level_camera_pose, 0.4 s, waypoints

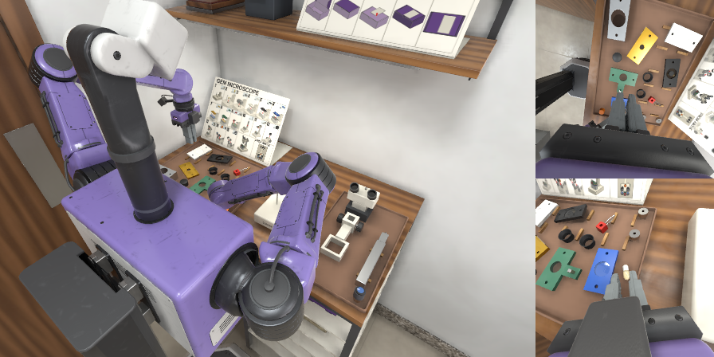R -115 764 818, 12 67 73, 99 0 -16, 18. L -280 590 928, 0 100 0, 53 0 85, 8. Base. Camera 812, 0 64 77, 100 0 0
R471691455512567573599500484018 L430648482500600500553500585008 B500500500

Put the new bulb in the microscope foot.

R473697461512567573599500484018 L430648482500600500553500585009
